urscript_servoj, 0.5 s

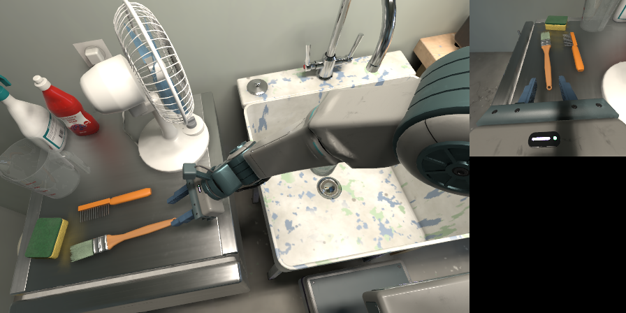R joints -46 53 2 96 103 39 38, 400 582 922, -11 82 -57, 99 13 -1, 45. Torso joints 576. Camera 192 432 1515, 48 -1 -88, -16 -98 -7
servoj([-0.7995, 0.9209, 0.0413, 1.6700, 1.7941, 0.6869, 0.6674])
rq_move(151)
set_torso([0.576])

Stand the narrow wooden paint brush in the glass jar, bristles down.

servoj([-0.8178, 0.9399, 0.0503, 1.6275, 1.7845, 0.6645, 0.6891])
